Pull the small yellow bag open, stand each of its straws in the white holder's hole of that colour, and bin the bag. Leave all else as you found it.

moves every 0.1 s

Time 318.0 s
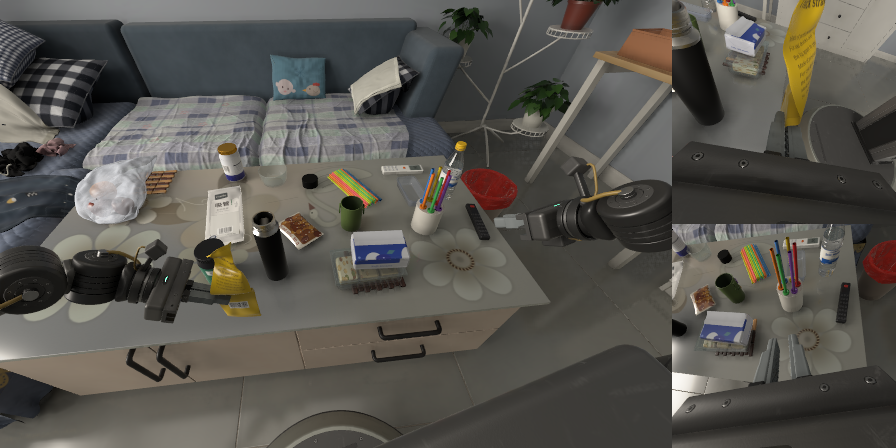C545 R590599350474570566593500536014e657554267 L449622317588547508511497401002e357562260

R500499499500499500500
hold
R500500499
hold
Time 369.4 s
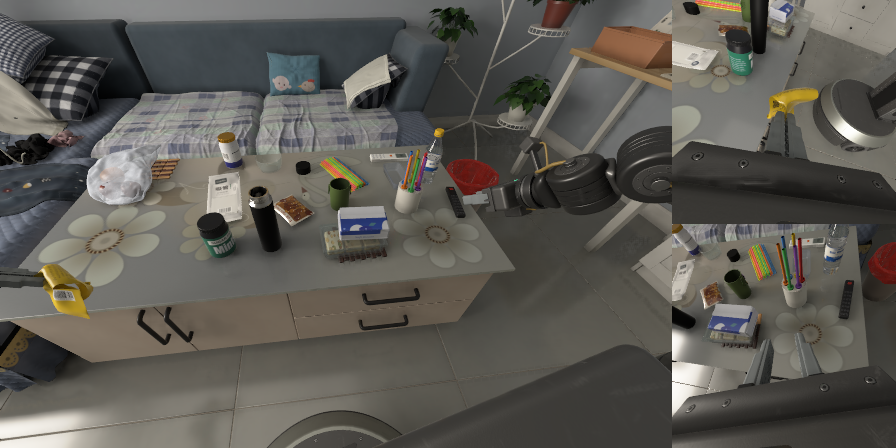C545 R581600372467567566591502542030e652552287 L357614324581553524528500404002e355550258

R464488523505485508500 L538481511500502500500
R464488522505485508500 L537482511500502500500
R464488521505485509500 L537481511500502500500
R463488519505485509500 L537481511500502500500
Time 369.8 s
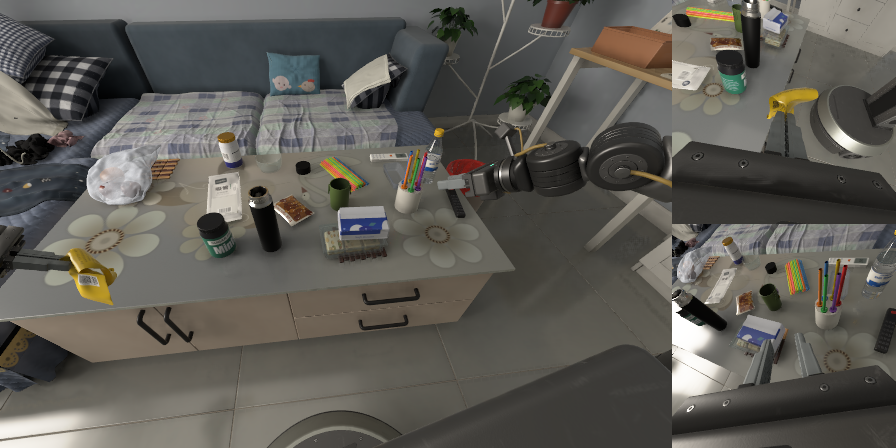C545 R566595381447558561579509561030e648553296 L373607328582553521525500403002e353544255

R463489516505484509500 L537482511500502500500
R461489512506484509500 L536482511
R460489508506484509500 L537482510500502500500
R461491504505485508500 L537481510
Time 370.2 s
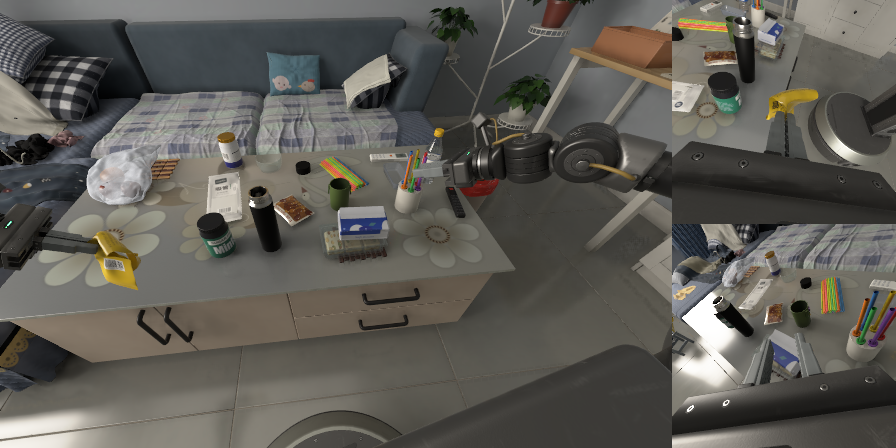C545 R550591386427546551562512578030e643554305 L388599333582554519523500403002e353541254

R463492500504487507500 L538481511500502499500
R465494495504489506500e488503517 L537481511
R467494492504490506500e489502515 L537482511501502500500
R468495489503490506500 L537482511501502500500
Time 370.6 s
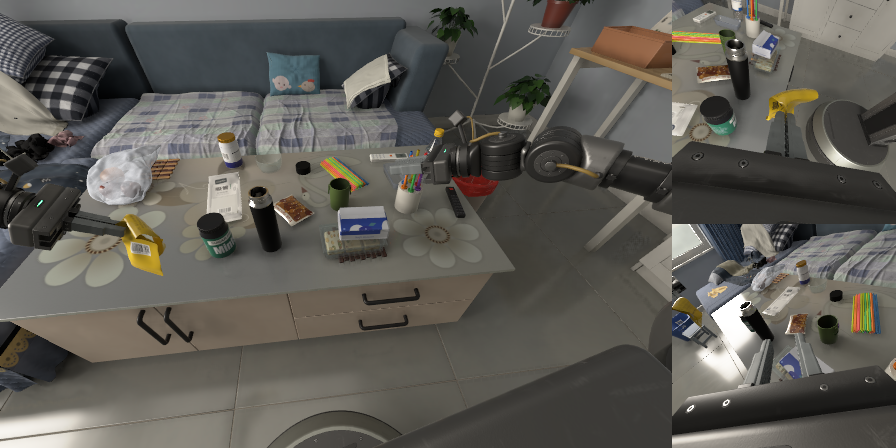C545 R535588385416537540547512588030e638556312 L403592337583553517521500402002e355540257

R469496488503490505500 L538482511500502500500
R470498485503491505500 L537481511
R470498484503491505500 L537481511500502500500
R471497483503491505500 L537482511
